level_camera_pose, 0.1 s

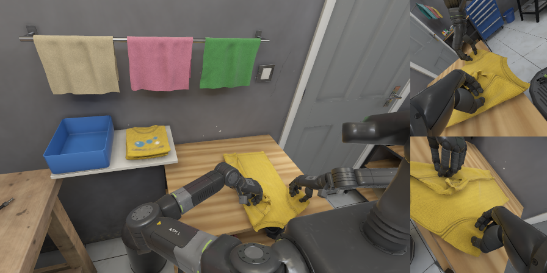R 443 715 591, 0 100 0, -64 0 77, 22, tips 15 29 124, 21 66 125, 5 66 125, -12 61 121, -27 63 109. L 233 713 549, 11 99 3, -95 12 -28, 8, tips 15 -37 123, 21 -60 125, 4 -60 125, -13 -55 122, -27 -58 110. Base. Camera 731, 4 58 81, 100 -6 0
R611679398500600500436500577022t500500500i500500500m500500500r500500500l500500500 L558678387511599503405512472008t500500500i500500500m500500500r500500500l500500500 B500500500

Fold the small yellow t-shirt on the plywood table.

R611679398500600500436500577024t500499500m500501500 L557679387512599503405512473010t500503501
